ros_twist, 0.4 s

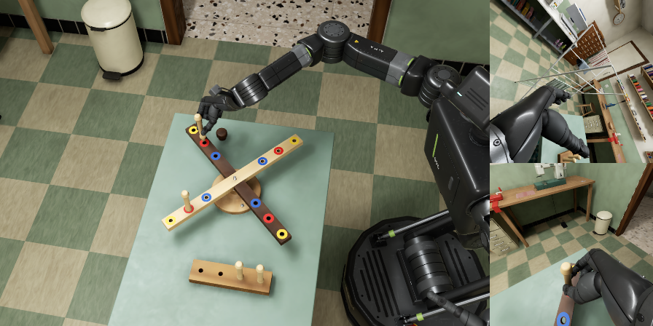R 702 -312 139, 50 36 -79, 39 -90 -17, 4, tips 15 32 124, 16 57 125, 7 45 63, -10 42 56, -22 42 51. L 329 420 377, 88 -46 -6, -42 -84 34, 96, tips 15 12 123, 21 -106 124, 4 -106 125, -13 -107 122, -28 -104 102. Base. Camera 686 693 1464, -6 -54 -84, -99 16 -4

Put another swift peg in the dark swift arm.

right_twist: {linear: {x: 0.001, y: -0.002, z: -0.018}, angular: {x: 0.07, y: 0.02, z: -0.02}}
right_gripper: {position: 0.000}
right_thumb: {thumb_x: 0.000, thumb_y: 0.000, thumb_z: 0.000}
right_index: {index_x: 0.000, index_y: 0.000, index_z: 0.000}
right_middle: {middle_x: 0.000, middle_y: 0.000, middle_z: 0.000}
right_ring: {ring_x: 0.000, ring_y: 0.000, ring_z: 0.000}
right_little: {little_x: 0.000, little_y: 0.000, little_z: 0.000}
left_twist: {linear: {x: 0.000, y: 0.000, z: 0.000}, angular: {x: 0.00, y: 0.00, z: 0.00}}
left_gripper: {position: 0.096}
left_thumb: {thumb_x: 0.000, thumb_y: 0.000, thumb_z: 0.000}
left_index: {index_x: 0.000, index_y: 0.000, index_z: 0.000}
left_middle: {middle_x: 0.000, middle_y: 0.000, middle_z: 0.000}
left_ring: {ring_x: 0.000, ring_y: 0.000, ring_z: 0.000}
left_little: {little_x: 0.000, little_y: 0.000, little_z: 0.000}
cmd_vel: {linear: {x: 0.000, y: 0.000}, angular: {z: 0.000}}
